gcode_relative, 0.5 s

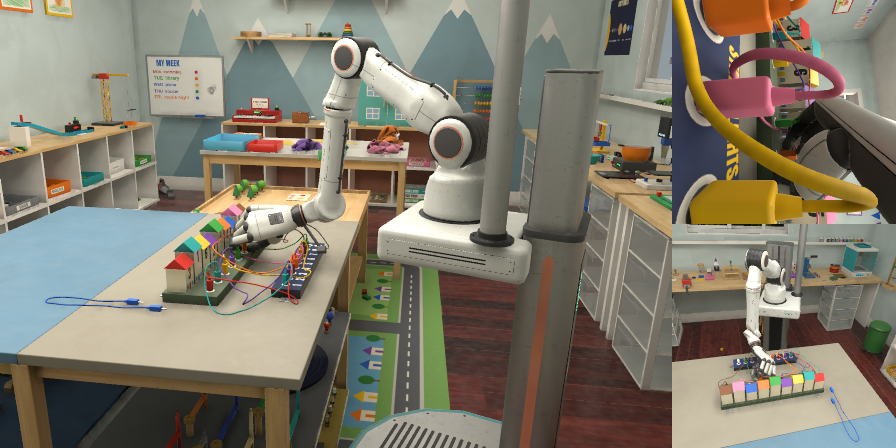R 679 6 796, 77 -15 -62, 38 89 25, 4, tips 24 48 154, 25 85 157, 9 62 100, -14 58 91, -31 56 82. Base. Camera -274 1303 1338, 43 -86 -28, -89 -45 2

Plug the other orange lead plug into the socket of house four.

G91 G1 X5.0 Y-3.4 Z13.9 A-0.2 B0.1 C-0.3 S8.3
M100 (index) -0.1 -0.4 0.0
M100 (middle) 0.1 0.0 6.7
M100 (little) 0.4 0.0 1.4
